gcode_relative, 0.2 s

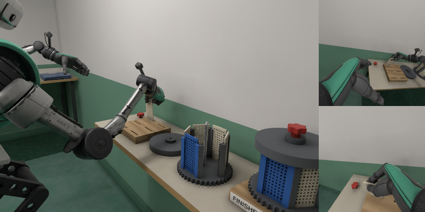R 680 -63 130, 13 72 -68, 99 -17 0, 0, tips 15 37 125, 23 51 126, 6 53 124, -9 40 59, -21 39 54. L 473 242 262, -1 -76 -64, -100 0 2, 96, tips 15 12 123, 21 -106 124, 4 -106 125, -13 -107 122, -28 -104 102. Base. Camera -35 -868 413, 67 69 -28, 71 -70 -1

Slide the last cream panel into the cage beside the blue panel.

T1 G91 G1 X-6.6 Y-16.7 Z27.5 A0.0 B0.1 C-3.9 S0.0
T1 M100 (ring) -0.9 0.8 -1.2
T1 M100 (little) -0.3 1.1 -1.7
